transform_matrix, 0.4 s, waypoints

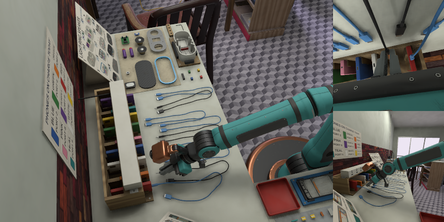R 732 -158 892, 72 -15 -68, 21 98 0, 7. Camera 889 310 1964, -21 -55 -81, -92 39 -3
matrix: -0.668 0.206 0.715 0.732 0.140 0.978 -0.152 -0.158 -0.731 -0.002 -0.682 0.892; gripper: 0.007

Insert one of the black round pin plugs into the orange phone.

matrix: -0.669 0.191 0.719 0.750 0.130 0.982 -0.139 -0.163 -0.732 0.000 -0.681 0.896; gripper: 0.000
